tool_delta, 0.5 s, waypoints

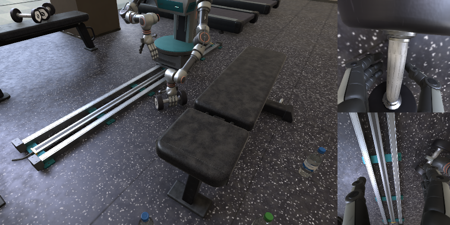R -143 602 1409, 0 100 0, 79 0 -61, 126, tips 0 -75 145, 23 74 147, 0 74 147, -23 74 147. L 32 897 1213, 0 100 0, -37 0 93, 50, tips 0 35 145, 23 -33 147, 0 -33 147, -23 -33 147. Base. Camera 935, 1 63 77, 100 -2 0

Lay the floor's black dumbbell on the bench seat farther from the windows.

L497499499500500500485t500492499i500507500m500507500r500507500
